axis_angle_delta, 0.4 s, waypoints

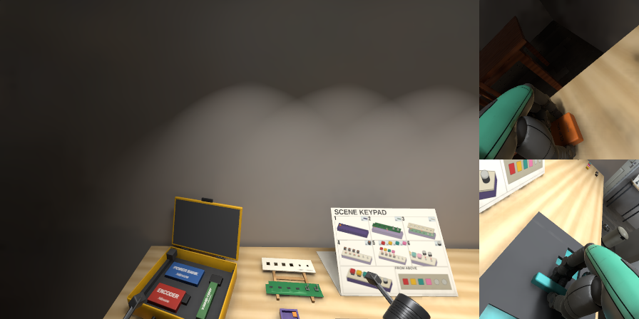R 236 -524 828, 0 0 -100, -26 -97 0, 10, tips 15 32 124, 23 57 126, 6 57 125, -10 40 64, -21 39 59. L 389 249 821, 1 2 -100, -32 -95 -2, 27, tips 15 -15 125, 15 -71 126, 6 -43 74, -10 -40 66, -22 -40 60. Base. Camera 116 -24 1424, 93 -25 -28, -25 -97 1

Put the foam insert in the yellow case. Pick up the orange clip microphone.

right position: 0.0 0.1 1.6; rotation: -0.10 0.07 0.99 0.2; gripper: 0.0; thumb: 0.1 1.3 -0.4; index: -0.1 -0.7 -0.3; middle: -0.1 -0.6 -0.2; ring: 0.0 0.0 -0.4; little: 0.1 0.0 -0.4
left position: 0.0 0.0 1.5; rotation: 0.00 0.06 -1.00 0.5; gripper: 1.1; thumb: 0.1 -1.4 -0.2; index: 0.1 1.3 -0.3; middle: 0.0 0.0 -0.3; ring: 0.0 0.0 -0.3; little: 0.1 0.0 -0.3
base: 0.0 0.0 0.0
